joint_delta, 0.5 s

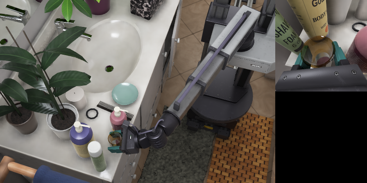R joints 18 159 159 -66 -59 78, 777 -385 56, 24 -91 -35, -97 -26 0, 54. Torso joints 429. Base. Camera 1242 -103 1257, -51 -19 -84, -31 95 -2

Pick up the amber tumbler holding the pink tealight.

R500500500501500499494 T517 B500500500
